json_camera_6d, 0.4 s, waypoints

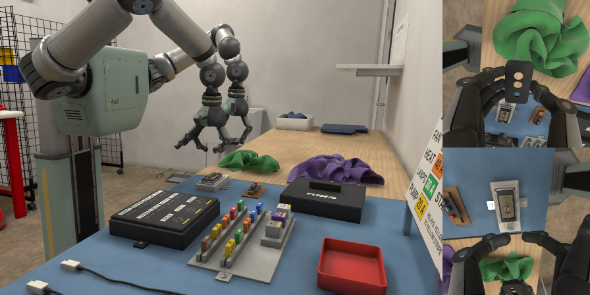R -34 14 1018, -4 96 27, -93 -13 34, 16, tips 0 -18 129, 23 103 129, 0 16 130, -23 103 129. L 44 -30 1166, -5 98 21, 98 9 -19, 36, tips 0 29 145, 23 -24 146, 0 -24 146, -23 -24 146. Base. Camera 324, 1 -98 -20
{"right": {"position": [-0.034, 0.014, 1.018], "rotation": [-0.360, 0.239, -0.902, -0.932, -0.131, 0.337], "gripper": 0.016, "thumb": [0.000, -0.018, 0.129], "index": [0.023, 0.103, 0.129], "middle": [0.000, 0.016, 0.130], "ring": [-0.023, 0.103, 0.129]}, "left": {"position": [0.044, -0.030, 1.166], "rotation": [0.207, -0.201, 0.957, 0.977, 0.089, -0.193], "gripper": 0.036, "thumb": [0.000, 0.029, 0.145], "index": [0.023, -0.024, 0.146], "middle": [0.000, -0.024, 0.146], "ring": [-0.023, -0.024, 0.146]}, "base": [0.000, 0.000, 0.000]}

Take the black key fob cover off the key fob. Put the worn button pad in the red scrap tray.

{"right": {"position": [-0.025, 0.015, 1.003], "rotation": [-0.378, 0.177, -0.909, -0.926, -0.085, 0.368], "gripper": 0.016, "thumb": [0.000, -0.018, 0.129], "index": [0.023, 0.102, 0.129], "middle": [0.000, 0.016, 0.131], "ring": [-0.023, 0.102, 0.129]}, "left": {"position": [0.044, -0.030, 1.166], "rotation": [0.207, -0.202, 0.957, 0.977, 0.088, -0.193], "gripper": 0.021, "thumb": [0.000, 0.005, 0.137], "index": [0.023, -0.009, 0.142], "middle": [0.000, -0.009, 0.142], "ring": [-0.023, -0.009, 0.142]}, "base": [0.000, 0.000, 0.000]}
